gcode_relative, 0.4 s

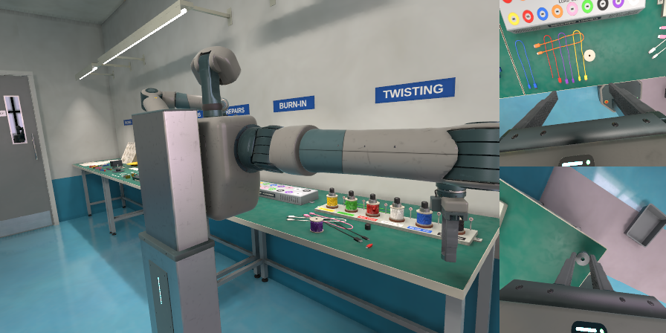R 401 -560 62, 1 0 -100, -92 -40 0, 33. L 430 447 283, 0 0 -100, 0 -100 0, 128. Base. Camera -482 -752 456, 66 73 -16, 73 -68 -6

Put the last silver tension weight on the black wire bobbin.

T1 G91 G1 X69.2 Y11.7 Z47.6 A0.1 B-0.1 C8.5 S0.1
